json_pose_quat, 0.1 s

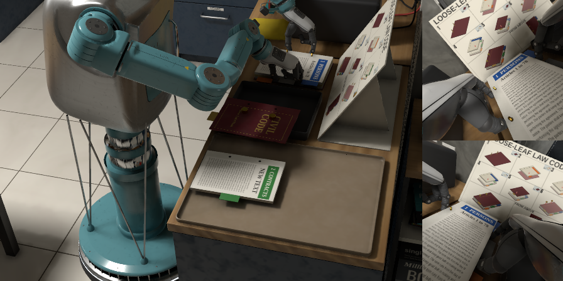R 468 183 30, 2 33 -94, 100 -5 0, 36, tips 15 12 125, 15 82 126, 6 43 75. L 475 347 30, -1 -13 -99, -100 4 0, 35, tips 14 -12 125, 15 -81 125, 6 -44 74. Base. Camera 806 -1446 1143, -27 73 -63, 95 30 -5
{"right": {"position": [0.468, 0.183, 0.030], "rotation": [0.114, -0.715, -0.679, -0.122], "gripper": 0.036, "thumb": [0.015, 0.012, 0.125], "index": [0.015, 0.082, 0.126], "middle": [0.006, 0.043, 0.075]}, "left": {"position": [0.475, 0.347, 0.030], "rotation": [0.048, 0.691, -0.720, 0.043], "gripper": 0.035, "thumb": [0.014, -0.012, 0.125], "index": [0.015, -0.081, 0.125], "middle": [0.006, -0.044, 0.074]}, "base": [0.000, 0.000, 0.000]}

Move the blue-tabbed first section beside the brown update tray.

{"right": {"position": [0.469, 0.187, 0.030], "rotation": [0.113, -0.715, -0.679, -0.123], "thumb": [0.015, 0.011, 0.124]}, "left": {"position": [0.475, 0.342, 0.030], "rotation": [0.048, 0.691, -0.720, 0.044], "thumb": [0.015, -0.013, 0.125], "middle": [0.006, -0.044, 0.075]}}
